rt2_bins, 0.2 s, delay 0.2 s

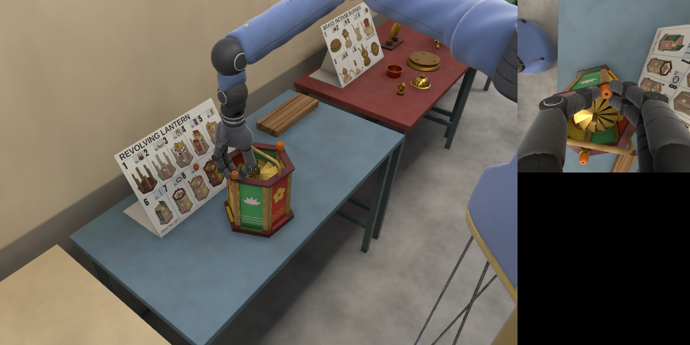R 629 -539 246, 1 -1 -100, 80 -60 1, 13, tips 0 -17 176, 15 18 178, -15 19 178. Base. Camera 665 435 1078, -8 -75 -65, -99 11 0

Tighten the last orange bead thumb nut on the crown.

0 128 128 128 128 128 127 232 128 123 130 128 134 130 128 133 129 128 128 128
